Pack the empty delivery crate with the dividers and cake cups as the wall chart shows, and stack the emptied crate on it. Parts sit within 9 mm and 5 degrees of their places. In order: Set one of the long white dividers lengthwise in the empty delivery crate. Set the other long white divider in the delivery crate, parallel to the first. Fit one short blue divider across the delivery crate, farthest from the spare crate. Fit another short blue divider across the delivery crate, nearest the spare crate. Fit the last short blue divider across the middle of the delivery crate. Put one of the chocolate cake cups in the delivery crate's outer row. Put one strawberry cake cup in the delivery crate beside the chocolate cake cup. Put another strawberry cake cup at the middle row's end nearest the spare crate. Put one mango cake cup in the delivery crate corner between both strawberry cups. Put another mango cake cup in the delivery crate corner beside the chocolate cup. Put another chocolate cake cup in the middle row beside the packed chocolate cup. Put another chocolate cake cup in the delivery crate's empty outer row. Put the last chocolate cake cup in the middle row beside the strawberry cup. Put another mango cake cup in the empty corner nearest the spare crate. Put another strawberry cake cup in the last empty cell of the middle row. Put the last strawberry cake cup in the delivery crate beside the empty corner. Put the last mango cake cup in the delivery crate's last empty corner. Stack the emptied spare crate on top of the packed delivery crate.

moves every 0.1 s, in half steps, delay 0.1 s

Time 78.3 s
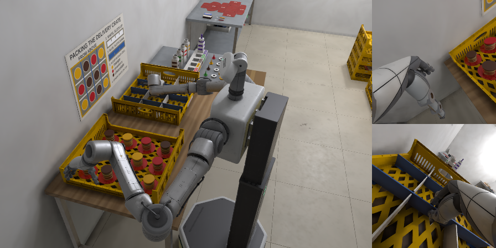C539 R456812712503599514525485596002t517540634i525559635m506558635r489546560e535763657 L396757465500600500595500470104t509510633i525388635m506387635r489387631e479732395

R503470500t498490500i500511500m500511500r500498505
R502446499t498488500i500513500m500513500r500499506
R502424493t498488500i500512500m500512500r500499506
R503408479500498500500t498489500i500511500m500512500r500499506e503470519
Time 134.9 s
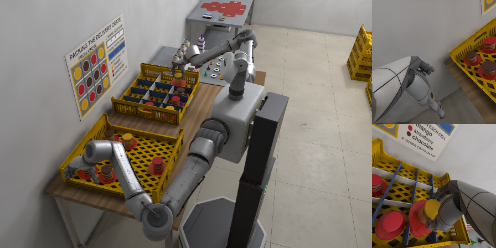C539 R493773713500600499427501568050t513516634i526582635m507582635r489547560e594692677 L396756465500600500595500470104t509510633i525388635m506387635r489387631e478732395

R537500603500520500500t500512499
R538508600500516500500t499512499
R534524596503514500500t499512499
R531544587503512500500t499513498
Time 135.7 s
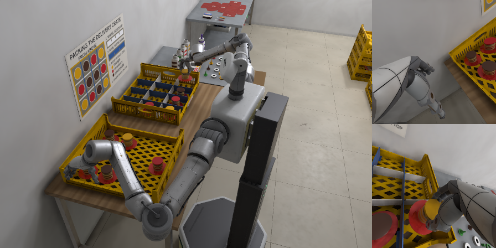C539 R505789746500600499439500579051t513515634i526582635m507582635r489547560e587702679 L396756466500600500595500470104t509510633i525388635m506387635r489387631e478732395

R500520497t499512499
Rt499513498
R500498497t499513498
Rt499513498
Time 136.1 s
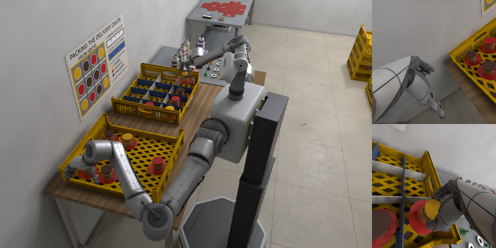C539 R504792746500600500439500579050t513515634i526582635m507582635r489547560e587703680 L396756465500600500595500470104t509510633i525388635m506387635r489387631e478732395

Rt499512498m500494498
Rt499512499
R502498496t499513499
Rt499513499
Rt499513499
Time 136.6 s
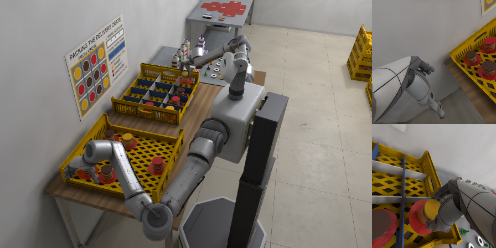C539 R504792745500600500439500579051t513515634i526582635m507582635r489547560e587703680 L396756465500600500595500470104t509510633i525388635m506387635r489387631e478732395

Rt499513498
Rt499513498
Rt499513498
R500506497t499513499
R502520496t499513499e489508502
R505542496499502498500t499513499e481516503
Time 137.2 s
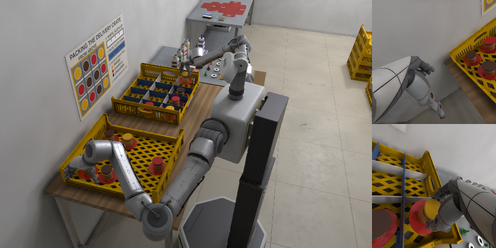C539 R504794745500600500439500579051t513515634i526582635m507582635r489547560e586704680 L396756465500600500595500470104t509510633i525388635m506387635r489387631e478732395

R503560497t499513498
R502562499500500500500t499513498
R502546499t499513498
R502524499t499513498
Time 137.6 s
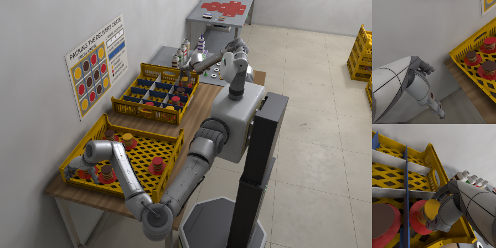C539 R505806745501600499440501580050t513515634i526582635m507582635r489547560e583711681 L396756465500600500595500470104t509510633i525388635m506387635r489387631e478732395

R503508497t499513498
Rt499513499
Rt499513499
Rt499513499
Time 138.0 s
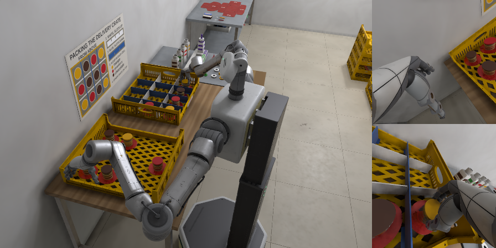C539 R505808745500600500440501580051t513515634i526582635m507582635r489547560e582712681 L396756465500600500595500470104t509510633i525388635m506387635r489387631e478732395

R502498499t499507500i500497500m500497500
Rt500500499i500500501m500500501
R502498499i500501500m500501500
Rt500499499
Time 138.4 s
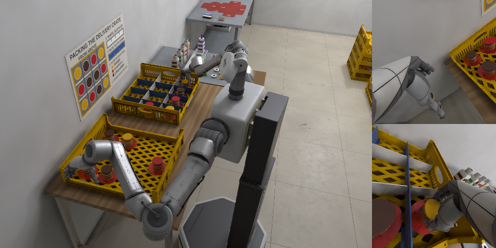C539 R505808745500600500440501580053t513514634i526583636m507583636r489547560e583712681 L396756465500600500595500470104t509510633i525388635m506387635r489387631e478732395

Ri500501499m500501499
Rt500499501i500501500m500501500
R500490497t499495501i500505500m500505500
R500476497t499493500i500510500m500509500r500498505
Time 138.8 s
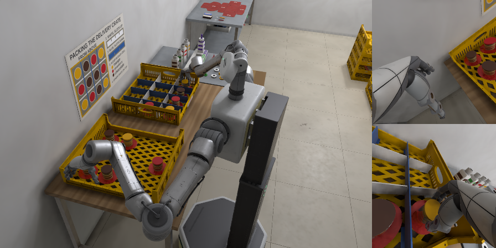C539 R505808745500600500440500580057t512512634i526585636m507585635r489547560e583712681 L396756465500600500595500470104t509510633i525388635m506387635r489387631e478732395

R500456497t499492500i500512500m500512500
R498436491t499493500i500510500m500511500r500499506
R490420480t499496500r500499506
R480412465t500499500r500499505
